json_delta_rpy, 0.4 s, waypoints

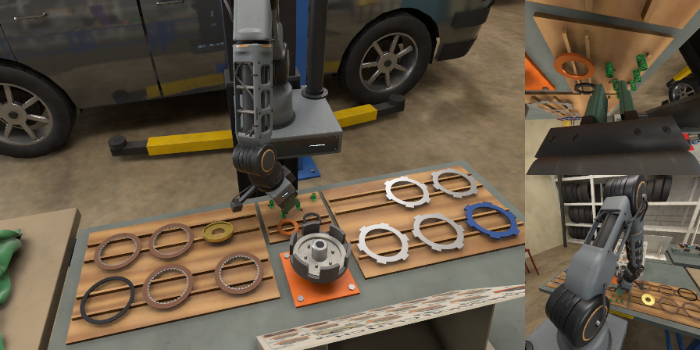R 376 -2 52, -18 38 -90, -90 -44 0, 21. Base. Camera 1009 -102 673, -77 5 -64, 11 99 -5

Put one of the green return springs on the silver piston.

{"arm": {"position": {"x": 0.2, "y": -0.2, "z": -4.7}, "rotation": {"roll": 0.0, "pitch": -0.2, "yaw": 0.1}}}
